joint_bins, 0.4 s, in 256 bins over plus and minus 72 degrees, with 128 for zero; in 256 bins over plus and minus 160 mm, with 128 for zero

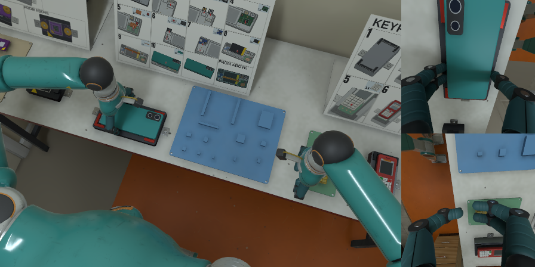R joints 138 108 -106 128 106 -85 45, 377 -347 941, 1 1 -100, 100 -1 1, 15, tips 0 -17 130, 12 15 131, -12 15 131. L joints 96 66 -58 122 -87 95 -101, 423 154 883, -1 -2 -100, -100 -2 1, 79, tips 0 50 145, 12 -46 146, -12 -46 146. Torso joints 393. Base. Camera 134 -175 1794, 31 10 -94, 29 -96 -1

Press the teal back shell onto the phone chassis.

128 128 128 128 128 128 128 31 128 128 128 128 128 128 128 128 128 129 128 129 128 130 129 128 166 128 128 128 128 128 128 128 127 128 128 128 128 128
